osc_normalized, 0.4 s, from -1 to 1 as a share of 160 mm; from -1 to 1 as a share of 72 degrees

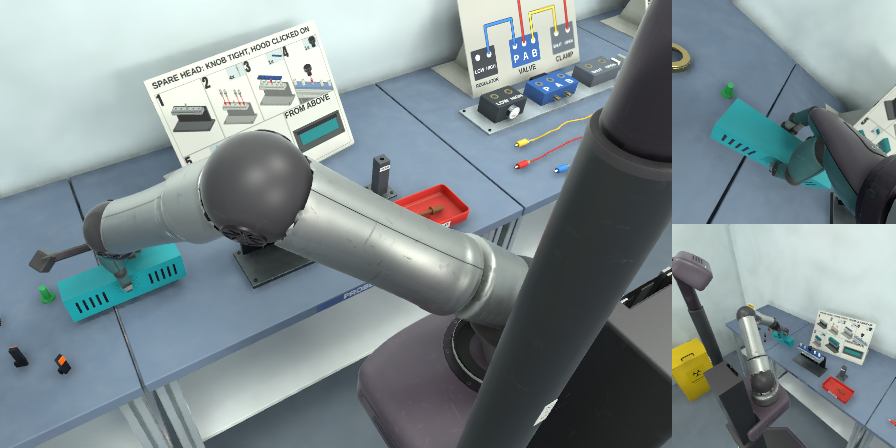R 543 407 926, 0 0 -100, 100 2 0, 42, tips 15 18 124, 24 74 126, 7 75 125, -10 40 58, -21 41 53. Base. Camera -160 380 1657, 61 -35 -71, -49 -87 1

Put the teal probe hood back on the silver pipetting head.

[-0.030, -0.161, 0.470, 0.000, 0.000, 0.000, 0.44, 0.000, 0.000, 0.000, 0.000, 0.000, 0.000, 0.000, 0.000, 0.000, -0.003, 0.005, -0.006, -0.002, 0.005, -0.011, 0.000, 0.000, 0.000]
